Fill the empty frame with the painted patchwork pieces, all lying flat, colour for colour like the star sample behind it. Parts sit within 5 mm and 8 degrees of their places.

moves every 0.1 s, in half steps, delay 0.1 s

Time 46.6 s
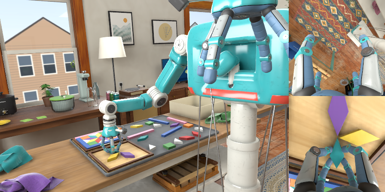C510 R454612507501600500403501478031t500478623i523500623m500522623r478500623e507557541 L538507329500600499440501580126t500573623i573500623m500427623r427500623e598476330

Rt500499500i499500500m500499500r501500500
Rt500498500i501500500m500501500r499500500
Rt500497500i503500500m500503500r497500500
Rt500497500i504500500m500504500r496500500
R496504499t500496500i505500500m500505500r495500500
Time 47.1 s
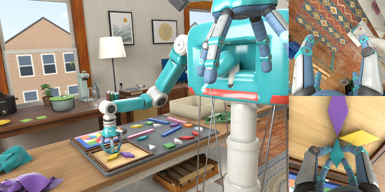C510 R454612507501600500403501478037t500475623i526500623m500525624r475500623e507557541 L538507329500600499440501580126t500573623i573500623m500427623r427500623e598476330

R496494499i503500500
R496482499i501500500
R495476497
R497476499
R508488506500498500500
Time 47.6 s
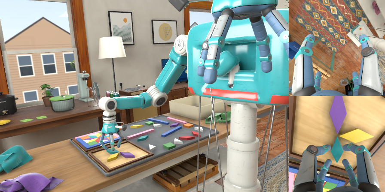C510 R454607507501600500402501478044t500471623i529500623m500529624r471500623e507556542 L538507329500600499440501580126t500573623i573500623m500427623r427500623e598476330

R524500518500496500500
R547502529499492498500
R567502540499490498500
R586504547500488500500
R598506551500486500500
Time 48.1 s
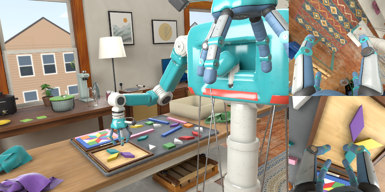C510 R467605514501600500404501472045t500471623i529500623m500529624r471500623e515556551 L538507329500600499440501580126t500573623i573500623m500427623r427500623e598476330

R602506550500484500500
R602506546500484500500
R603506541500486500500
R606508538497486499500
R607508536497486499500
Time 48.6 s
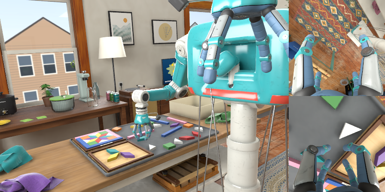C510 R496604527500600500409500459045t500471623i529500623m500529624r471500623e540551569 L538507329500600499440501580126t500573623i573500623m500427623r427500623e598476330

R609506533500486500500
R610506529500484500500
R606506524499486498500e651396533
R580506515499490498500
R550506507500492500500
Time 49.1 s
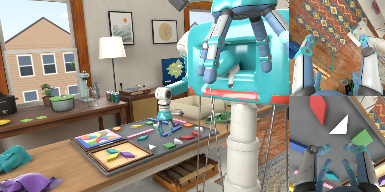C510 R525604536500600500415500447045t500471623i529500623m500529624r471500623e567537579 L538507329500600499440501580126t500573623i573500623m500427623r427500623e598476330

R537506503500494500500
R537506503499496498500
R535508504500496500500e547410529
R539510503500494500500e480382569
R554514506500492500500e426370580
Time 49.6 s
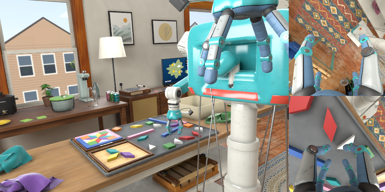C510 R536605538499600501418499442045t500471623i529500623m500529624r471500623e576528581 L538507329500600499440501580126t500573623i573500623m500427623r427500623e598476330

R568518508499492498500e441386558
R561518506497494499500e491422526
R542516501499496498500e523448512
R518512498500498500500e527460506
R499508498e521462506
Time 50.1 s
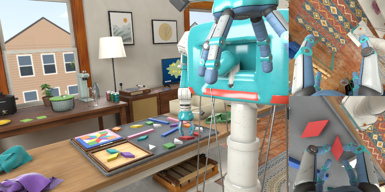C510 R552607540500600500422500437045t500471623i529500623m500529624r471500623e559513593 L538507329500600499440501580126t500573623i573500623m500427623r427500623e598476330

hold
hold
hold
R493506498
R493508498
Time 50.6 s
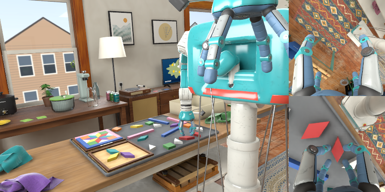C510 R552608540500600500422500437045t500471623i529500623m500529624r471500623e557512593 L538507329500600499440501580126t500573623i573500623m500427623r427500623e598476330

R492516494
R489524493502504499500e523486501
R490528495e516486503
R492526496e518484503
R495522497e520480504
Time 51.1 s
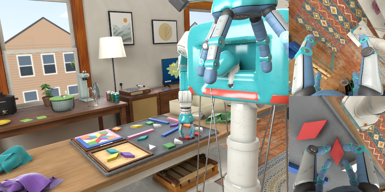C510 R551612540500600500422500438045t500471623i529500623m500529624r471500623e555516592 L537507329500600499440501580126t500573623i573500623m500427623r427500623e598476330

R495516497e521476506
R493510498e525472507
Re530470508
hold
hold
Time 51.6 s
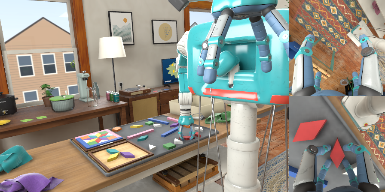C510 R551614540500600500422500438045t500471623i529500623m500529624r471500623e552517592 L538507329500600499440501580126t500573623i573500623m500427623r427500623e598476330

hold
hold
R492504496
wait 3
Rt500506500i495500501m500494500r506500500e530470508
R494506495500502500500i495500501e524470509
Rt500506500i495500500m500494500r506500500e526470509
R493506498t500506499i493500499m500493499r506500499
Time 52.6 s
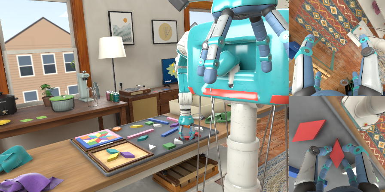C510 R551614539500600500421500438036t500476623i525500624m500525624r475500624e551517592 L538507329500600499440501580126t500573623i573500623m500427623r427500623e598476330

R493504498501502502500t500501499i498500499m500498499r506500499
Rt500504499i494500498m500493498r505500498
R494498495t500507497i489500496m500488495r510500496e526466511
R493490498t500511496i484500494m500484494r514500494e514460512
R493480498t500510496i485500494e507452515
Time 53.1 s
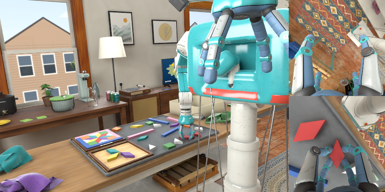C510 R551613540500600500421500439032t500478623i524500623m500523624r477500623e550517592 L538507329500600499440501580126t500573623i573500623m500427623r427500623e598476330

R491474497500502500500e498448515
R479478494500510500500m500486494e493454513
R464488492500520500500e490462509
R444488488500534500500e493462511
R424484484500548500500
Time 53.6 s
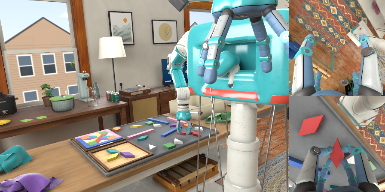C510 R547606539500600500415500447031t500478623i523500623m500523623r478500623e540512593 L538507329500600499440501580126t500573623i573500623m500427623r427500623e598476330

R410490480501558502500
R401500477501564502500
R398506475500566500500
R399506473500566500500
R403506470500566500500
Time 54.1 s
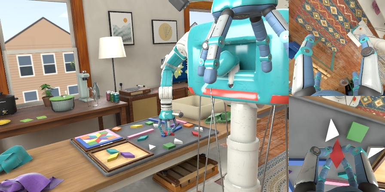C510 R523603534500600500400500500031t500478623i523500623m500523623r478500623e532515591 L538507329500600499440501580126t500573623i573500623m500427623r427500623e598476330

R404506467500566500500e520522496
R405506465500566500500e514526491
R406506462500566500500e515532489
R408506460501566502500e514536485
R409506457501566502500e511536480
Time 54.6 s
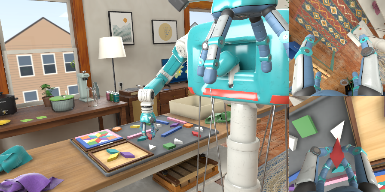C510 R498603525501600500419500558031t500478623i523500623m500523623r478500623e525530582 L538507329500600499439501580126t500573623i573500623m500427623r427500623e598476330

R409506455500566500500
R410508455500564500500
R419512456500560500500
R431516459500552500500
R446518469500538500500
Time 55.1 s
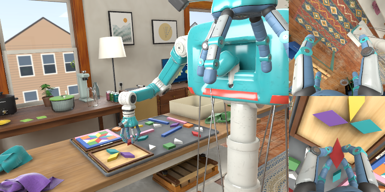C510 R475604513501600500465500594031t500478623i523500623m500523623r478500623e515546565 L538507329500600499439501580126t500573623i573500623m500427623r427500623e598476330

R462518480501526502500
R479516488
R492516494498504501500
R497514499
hold
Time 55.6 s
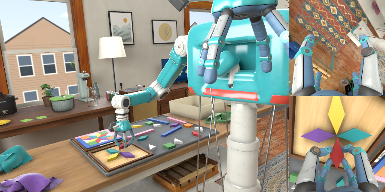C510 R469607510500600500481500598031t500478623i523500623m500523623r478500623e511550557 L538507329500600499439501580126t500573623i573500623m500427623r427500623e598476330

R496508499
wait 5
R497508499
hold
hold
hold
R497510499500498500500
R497516499500496500500
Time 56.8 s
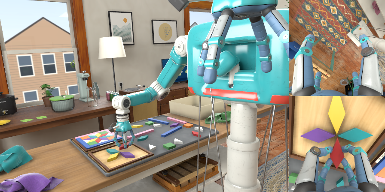C510 R469608510500600500480500598031t500478623i523500623m500523623r478500623e512551557 L538507329500600499440501580126t500573623i573500623m500427623r427500623e598476330

R497518499500496500500
R497518499
R497520499500498500500
R497522499
R496520499
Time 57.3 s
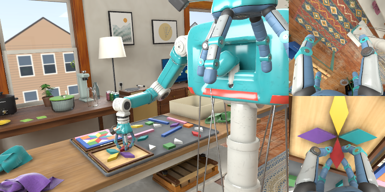C510 R470611510500600500477500597031t500478623i523500623m500523623r478500623e512551557 L538507329500600499440501580126t500573623i573500623m500427623r427500623e598476330

R496514499
R496510499
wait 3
Rt500505498i493499497m500493497r507499497
R496508499t500500501i499500500m500499500r501500500
Rt500498500i501500500m500501500r498500500
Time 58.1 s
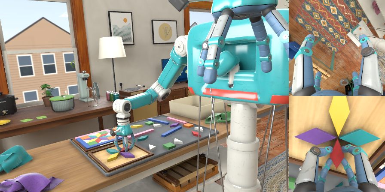C510 R470612510500600500477500597032t500478623i523500623m500523623r477500623e513552557 L538507329500600499440501580126t500573623i573500623m500427623r427500623e598476330

Rt500497500i503500500m500503500r497500500
Rt500496499i504500499m500504499r496500499
R497504499t500495500i505500500m500505500r495500500
R497492499t500496500i503500500m500504500r496500500
R496482499m500502500
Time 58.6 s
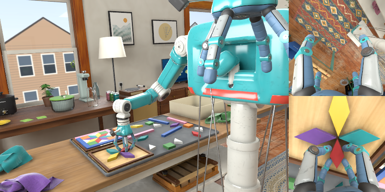C510 R470612510500600500477500597041t500473623i527500623m500527623r473500623e513552557 L538507329500600499440501580126t500573623i573500623m500427623r427500623e598476330

R496476499r499500500
R500478500
R512488505500496500500e544476560
R527498513500492500500
R551502524500484500500
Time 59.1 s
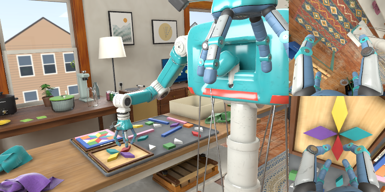C510 R471605510499600500476500597045t500471623i529500623m500529623r471500623e512549559 L538507329500600499440501580126t500573623i573500623m500427623r427500623e598476330

R573502534499478498500
R592504540499474498500
R602506544500470500500
R607506546500468500500e616420596
R607506546500468500500e616410590
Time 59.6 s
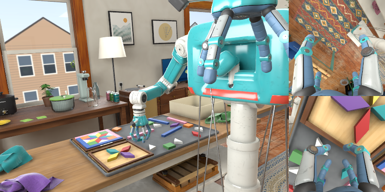C510 R493605520500600500456500590045t500471623i529500623m500529623r471500623e527543574 L538507329500600499440501580126t500573623i573500623m500427623r427500623e598476330

R606508544500468500500e617404579
R606508544500468500500e615398567
R607506546501470497500e615390560
R609506546501470497500e612386549
R606508544500468500500e608384537
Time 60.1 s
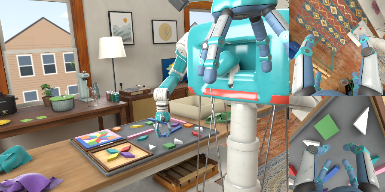C510 R522605533500600500431500573045t500471623i529500623m500529623r471500623e545526588 L538507329500600499440501580126t500573623i573500623m500427623r427500623e598476330

R604508543500468500500e571382532
R604508545500470500500e499380532
R602506544500470500500e472398523
R594512540500472500500e497436511
R582520533500476500500e529466506
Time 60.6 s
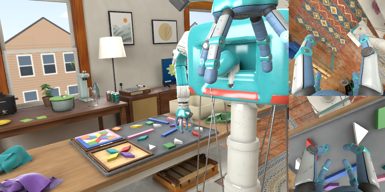C510 R552605546499600500413500549045t500471623i529500623m500529623r471500623e546504595 L537507329500600499440501580126t500573623i573500623m500427623r427500623e598476330

R558520524500484500500e540482502
R532518515502490499500e540488502
R510514505e530490503
R497510499501498502500e524490503
Re530488503
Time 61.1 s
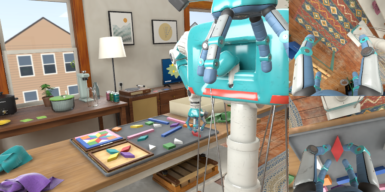C510 R568608552500600500407500536045t500471623i529500623m500529623r471500623e545503596 L537507329500600499440501580126t500573623i573500623m500427623r427500623e598476330

hold
R492506494500502500500
hold
R490506495
R490516495501504502500
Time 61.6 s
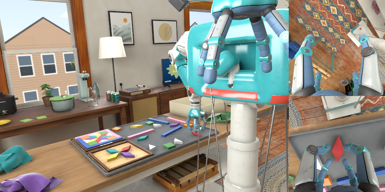C510 R568608552500600500406500535045t500471623i529500623m500529623r471500623e543503596 L538507329500600499440501580126t500573623i573500623m500427623r427500623e598476330

R488526495501506502500e534506500
R490528495500506500500e525510499
R491526497e525508499
R492522496e530502501
R492516496e530500501
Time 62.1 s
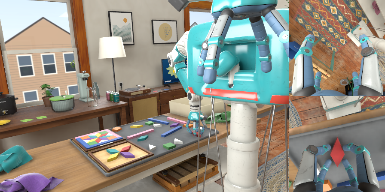C510 R567613552500600500408500538045t500471623i529500623m500529623r471500623e542507595 L537507329500600499440501580126t500573623i573500623m500427623r427500623e598476330

hold
R490506495
hold
hold
hold
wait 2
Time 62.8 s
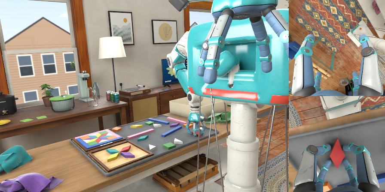C510 R567614552500600500408500538045t500471623i529500623m500529623r471500623e541509594 L538507329500600499440501580126t500573623i573500623m500427623r427500623e598476330

R490502495
hold
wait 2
Rt500506500i494500500m500495500r505500500
Re528492504
Rt500506500m500495500r505500500
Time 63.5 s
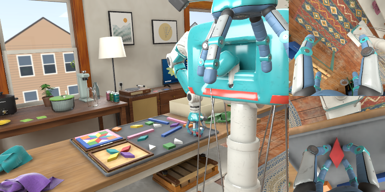C510 R567614552500600500408500538041t500473624i527500623m500527623r473500623e540509594 L538507329500600499440501580126t500573623i573500623m500427623r427500623e598476330

Rt500506500i494500500m500495500r505500500
Rt500501500i499500500m500495500r505500500
R492504496t500500499m500499500r503500500
R492498496t500506498i493500497m500494498r505500498e531486505
R492490494t500510496i487500495m500489495r510500496e523482505
R492480494t500511496i486500494m500487494r511500495e510478505
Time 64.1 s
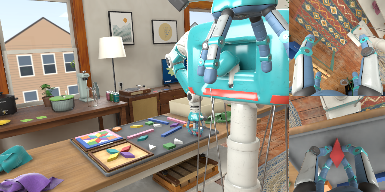C510 R567613552500600500408500538034t500476624i524500624m500524624r477500624e539508594 L538507329500600499440501580126t500573623i573500623m500427623r427500623e598476330

R490474495r511500495e502474506
R477478488501502502500r511500495
R462484478503504501500i487500495
R439488467
R417490457503504503500
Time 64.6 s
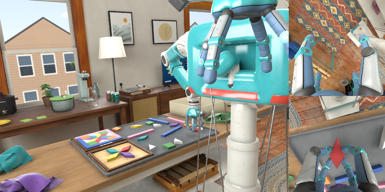C510 R564606551500600500408500539032t500478623i523500623m500523623r478500623e532505594 L538507329500600499440501580126t500573623i573500623m500427623r427500623e598476330

R399496446505506503500t500510496i486500494r512500495
R390500438505508503500m500487495
R388504436505508503500t500511496
R390504436505506503500r513500495
R392504435507506502500
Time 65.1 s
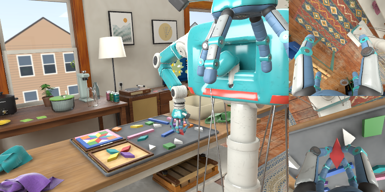C510 R539604537499600504410497543032t500478623i523500623m500523623r478500623e518511588 L538507329500600499439501580126t500573623i573500623m500427623r427500623e598476330

R392504435507506502500
R394506435505506503500e470518478
R396506436505506503500
R396504434504506501500
R396504434504506501500
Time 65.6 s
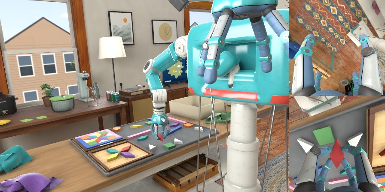C510 R512603520497600508412494547032t500478624i523500623m500523623r478500623e503522576 L538507329500600499439501580126t500573623i573500623m500427623r427500623e598476330

R395506432507506502500
R397506432507506502500
R397506432505506503500e474510462
R399508433505506503500e474506462
R407512437505506503500e479506465
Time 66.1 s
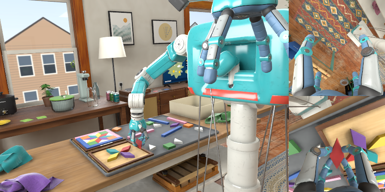C510 R485603501497599513415491551032t500478624i523500623m500523623r478500623e491533558 L538507329500600499439501580126t500573623i573500623m500427623r427500623e598476330

R418518444505506503500
R436518457
R456516472
R474516485
R487516493500502500500
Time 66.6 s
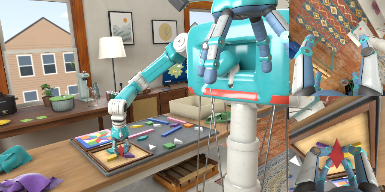C510 R467606488497599516417488554032t500478624i523500623m500523623r478500623e484537541 L538507329500600499439501580126t500573623i573500623m500427623r427500623e598476330

R493514498
R494512500
hold
hold
R495506497
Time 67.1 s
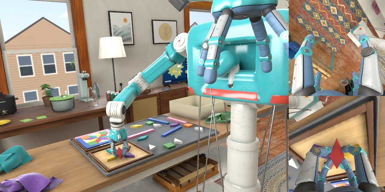C510 R466607488497599516417489555032t500478624i523500623m500523623r478500623e484538539 L538507329500600499439501580126t500573623i573500623m500427623r427500623e598476330

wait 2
Rm501487495r513499495
Ri486499495m501487495r513499495
R496508499i486499495m501487495r513499495
Rt500511495i486499494m501487494r513499494
Ri485499494m501487495r512499495
Ri485499494m501487495r512499495
Ri486499494m501487495r512499495
Ri486499494m502487495r512499495e525502547
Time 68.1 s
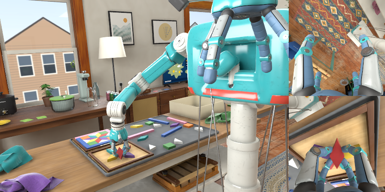C510 R466608488497599516417489555032t500478623i523500623m500523623r478500623e484538540 L538507329500600499440501580126t500573623i573500623m500427623r427500623e598476330

R495506497i486499494m502487495r512499495e545526545
Ri486499494m502487495r512499495e561544542
Ri486499494m502487495r512499495e570552537
Ri486499494m502487495r512499495e574552529
Ri486499494m502487495r512499495e578552522
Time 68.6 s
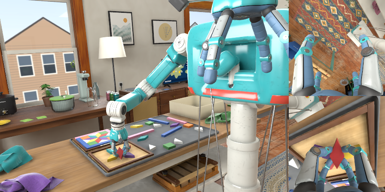C510 R466607488497599516417489555032t500478623i523500623m500523623r478500623e492547538 L538507329500600499439501580126t500573623i573500623m500427623r427500623e598476330

R495508497i486499494m502487495r512499495e581552517
Ri486499494m502487495r512499495e583550510
Ri486499494m502487495r512499495e585546503
R494506495500498500500i486499494m502487495r512499495e587544496
Ri486499494m502487495r512499495e587542490
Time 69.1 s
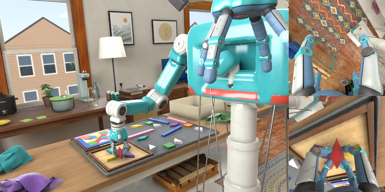C510 R466607488497599516417489555032t500478623i523500623m500523623r478500623e506560530 L538507329500600499440501580126t500573623i573500623m500427623r427500623e598476330

Ri486499494m502487495r512499495e586538486
Ri486499494m502487495r512499495e584532480
Ri486499494m502487495r512499495e576526487
R497508497i486499494m502487495r512499495
Ri486499494m502487495r512499495
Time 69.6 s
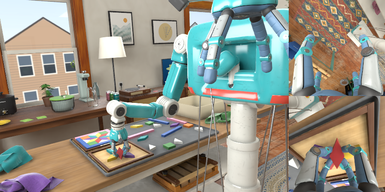C510 R466607488497599516417489554032t500478623i523500623m500523623r478500623e518566517 L538507329500600499440501580126t500573623i573500623m500427623r427500623e598476330

Ri486499494m502487495r512499495
Ri486499494m502487495r512499495
Ri486499494m502487495r512499495
Ri486499494m502487495r512499495
R495512497i486499494m502487494r512499495
R495516497i486499494m502487494r512499495
R497518497i486499494m502487495r512499495
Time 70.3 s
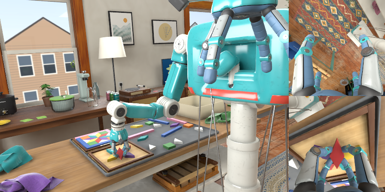C510 R466608488497599516417488554032t500478623i523500623m500523623r478500623e519567516 L538507329500600499440501580126t500573623i573500623m500427623r427500623e598476330

R497516497i486499494m502487495r512499495
R496512499i486499494m502487495r512499495
R494510502i486499494m502487495r512499495
Ri486499494m502487495r512499495
R494508500i486499494m502487495r512499495
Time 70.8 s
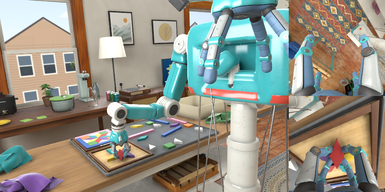C510 R466610489497599516417488554032t500478623i523500623m500523623r478500623e519567517 L538507329500600499439501580126t500573623i573500623m500427623r427500623e598476330

Ri486499494m502487495r512499495
Ri486499494m502487495r512499495
Ri485499494m502487495r512499495
Rt500510496i487499495m502488495r511499496
Rt500504498i494500498m501495498r505500498
R495508497t500499500i501500500m500501500r499500500
Rt500498500i502500500m500502500r498500500
Rt500497500i503500500m500503500r497500500
Rt500497500i504500500m500504500r496500500
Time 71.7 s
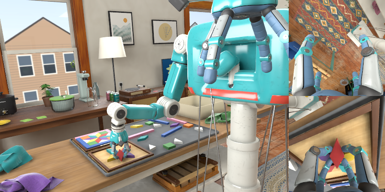C510 R466610489497599516417488554035t500476624i524500624m500524623r476500623e519567517 L538507329500600499440501580126t500573623i573500623m500427623r427500623e598476330

R495504497t500495500i505500500m500504500r495500500
R495494497i503500500r497500500
R495480497t500498500r498500500
R500482508500504500500
R505492524500512500500
